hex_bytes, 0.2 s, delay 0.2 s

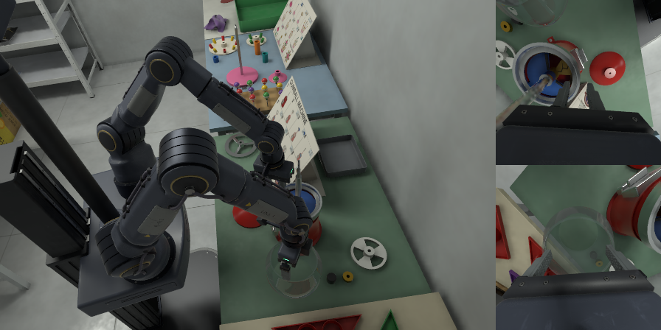R 39 871 404, 0 100 0, 42 0 91, 105. L 5 840 624, 4 100 -2, -91 5 41, 32. Base. Camera 1050, -8 75 65, 99 10 0

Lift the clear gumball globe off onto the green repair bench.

800802829800800800011800800800800800800B4B800800800
